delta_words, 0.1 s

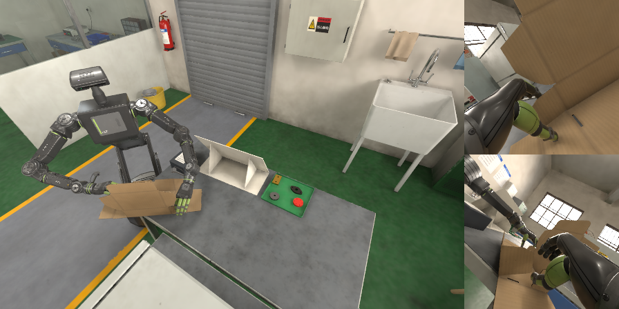R -634 944 711, 77 63 -10, 62 -78 -9, 41, tips 15 19 124, 21 75 125, 4 75 125, -12 76 121, -28 78 109. L -313 981 631, -24 83 -50, 4 52 85, 72, tips 16 7 125, 22 -60 125, 4 -101 125, -13 -101 122, -28 -100 104. Base. Camera 1825, -2 69 73, 100 3 0

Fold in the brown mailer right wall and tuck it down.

R right 2 down 1 near 1 tipaway 0t501500501i499500500m500500500r500500500l500500500 L left 2 down 17 tipnear 1 cw 1 open 3t495504499i500501500m500500500r500500500l500500500 B500500500
